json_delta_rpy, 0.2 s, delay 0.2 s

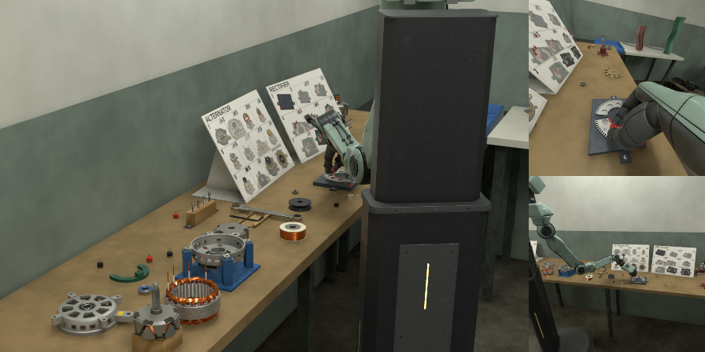R 777 51 60, 37 23 -90, 55 -84 2, 2, tips 20 41 149, 21 71 150, 8 54 77, -14 52 68. Base. Camera -1744 479 884, 95 -8 -32, -8 -100 0

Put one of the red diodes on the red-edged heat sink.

{"arm": {"position": {"x": 0.7, "y": -0.7, "z": -3.3}, "rotation": {"roll": -0.2, "pitch": 0.1, "yaw": -0.2}, "grip": 0.00, "thumb": {"thumb_x": 1.0, "thumb_y": -2.8, "thumb_z": 1.0}, "index": {"index_x": -0.2, "index_y": 1.5, "index_z": 0.2}, "middle": {"middle_x": 0.0, "middle_y": 0.7, "middle_z": -1.0}}}
